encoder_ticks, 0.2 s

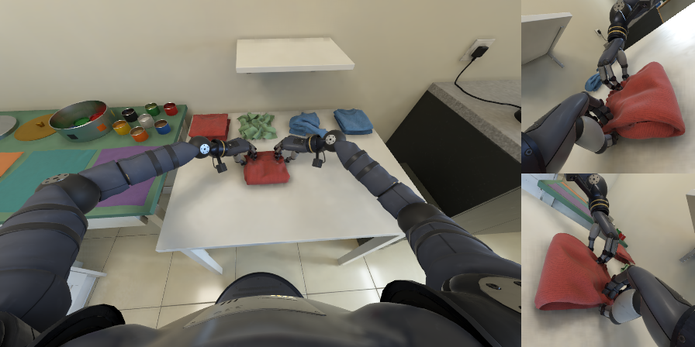R joints 39 36 -42 82 87 -50 -47, 602 -124 20, 16 30 -94, 44 83 34, 15, tips 15 32 124, 21 60 126, 4 62 125, -12 60 122, -28 62 109. L joints 65 32 -86 82 94 -23 -28, 602 10 21, 16 -30 -94, -44 83 -34, 22, tips 15 -28 124, 21 -66 125, 4 -63 125, -13 -61 122, -28 -65 109. Torso joints 639. Base. Camera 123 -5 562, 60 -4 -80, -7 -100 0
2494,2453,1571,2985,3043,1481,1511,15,15,32,124,21,60,126,4,62,125,-12,60,122,-28,62,109,2793,2416,1065,2982,3116,1786,1735,22,15,-28,124,21,-66,125,4,-63,125,-13,-61,122,-28,-65,109,639,0,0,2048

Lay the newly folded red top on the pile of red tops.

2497,2443,1567,2973,3041,1483,1507,7,15,36,124,21,54,126,4,57,125,-12,54,122,-28,57,109,2789,2410,1066,2972,3120,1787,1728,16,15,-31,125,21,-62,125,4,-58,125,-13,-55,122,-28,-59,109,638,0,0,2048
